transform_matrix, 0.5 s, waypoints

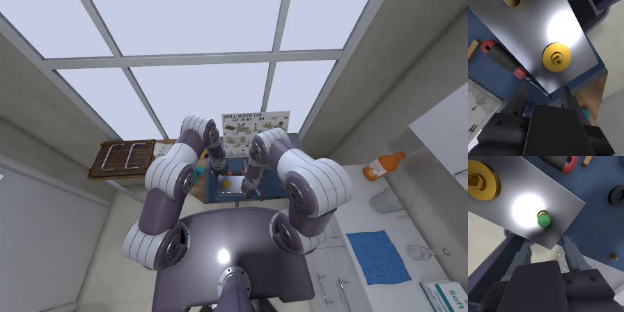R 304 -117 81, 1 -1 -100, 58 -81 1, 64. L 418 39 81, 0 0 -100, -59 81 0, 64. Base. Camera 12 -6 922, 53 -5 -84, -9 -100 0
right matrix: 0.815 0.579 0.009 0.304 0.579 -0.815 -0.012 -0.117 0.001 0.015 -1.000 0.081; gripper: 0.064
left matrix: -0.810 -0.586 -0.003 0.418 -0.586 0.810 0.003 0.039 0.000 0.004 -1.000 0.081; gripper: 0.064
base: 0.000 0.000 0.000

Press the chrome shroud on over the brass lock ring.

right matrix: 0.882 0.470 0.009 0.346 0.471 -0.882 -0.012 -0.134 0.002 0.015 -1.000 0.123; gripper: 0.073
left matrix: -0.645 -0.764 -0.001 0.423 -0.764 0.645 0.002 0.068 -0.001 0.002 -1.000 0.139
